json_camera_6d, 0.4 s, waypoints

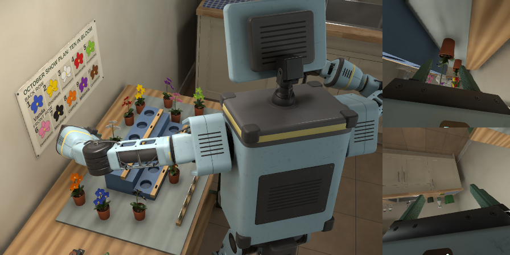R 447 -248 1772, -14 -2 99, -99 9 -14, 110. L -371 54 1722, 49 11 87, -76 -44 48, 65. Base. Camera 2124, 2 -75 -66
{"right": {"position": [0.447, -0.248, 1.772], "rotation": [0.086, 0.996, 0.036, -0.987, 0.091, -0.135], "gripper": 0.110}, "left": {"position": [-0.371, 0.054, 1.722], "rotation": [-0.436, 0.890, 0.134, -0.757, -0.443, 0.480], "gripper": 0.065}, "base": [0.000, 0.000, 0.000]}

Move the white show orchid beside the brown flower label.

{"right": {"position": [0.447, -0.248, 1.772], "rotation": [0.086, 0.996, 0.035, -0.987, 0.090, -0.136], "gripper": 0.110}, "left": {"position": [-0.372, 0.068, 1.735], "rotation": [-0.472, 0.866, 0.164, -0.704, -0.482, 0.521], "gripper": 0.065}, "base": [0.000, 0.000, 0.000]}
